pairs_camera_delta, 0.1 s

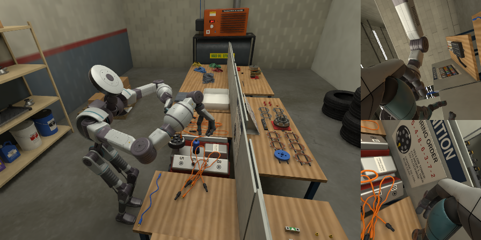R 158 86 1273, -15 98 12, 94 10 34, 34, tips 21 31 153, 34 85 155, 9 86 155. L -12 -41 1408, 80 43 -43, 56 -24 79, 23, tips 22 -36 153, 33 -79 155, 9 -80 154. Base. Camera 1148, -4 -85 -52

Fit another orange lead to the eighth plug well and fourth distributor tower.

R: position x=-3 y=+14 z=-12 grip=+1 thumb thumb_x=+0 thumb_y=+0 thumb_z=+0 middle middle_x=+0 middle_y=+1 middle_z=+0 | L: position x=-1 y=-10 z=-15 rotation rx=+1.2 ry=+2.6 rz=+0.2 grip=+11 thumb thumb_x=+0 thumb_y=+7 thumb_z=+0 index index_x=+0 index_y=-8 index_z=+0 middle middle_x=+0 middle_y=-7 middle_z=+0 | base forward=+0 left=+0 turn_left=+0.0
